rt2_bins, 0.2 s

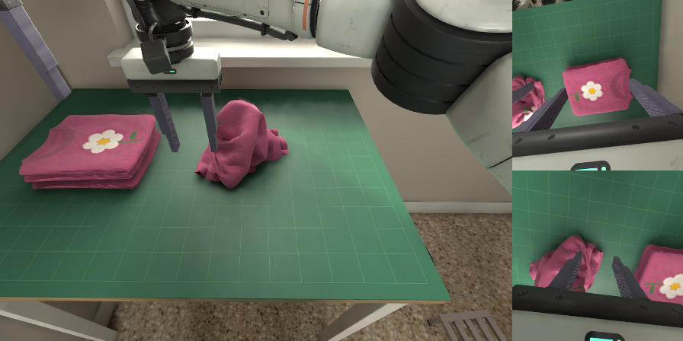R 489 117 863, -1 0 -100, 0 100 0, 63. L 487 370 976, 0 0 -100, 0 100 0, 128. Base. Head 0 48. Camera 149 0 1164, 67 0 -74, 0 -100 0

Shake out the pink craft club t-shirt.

0 128 128 128 128 128 128 130 128 128 128 128 128 128 0 128 128 128 128 128
